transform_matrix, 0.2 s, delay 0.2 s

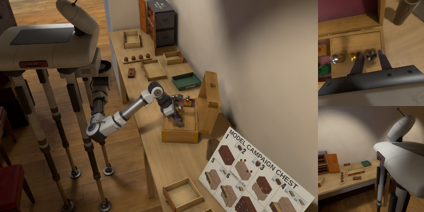R 660 -292 129, 52 -2 -86, -3 -100 1, 41. Base. Camera 528 -1423 1115, 2 79 -62, 100 -5 -3
matrix: 0.856 -0.030 0.516 0.660 -0.023 -1.000 -0.020 -0.292 0.516 0.006 -0.856 0.129; gripper: 0.041
base: 0.000 0.000 0.000

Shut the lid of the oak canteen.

matrix: 0.855 -0.054 0.515 0.677 -0.043 -0.999 -0.033 -0.277 0.516 0.006 -0.856 0.209; gripper: 0.044
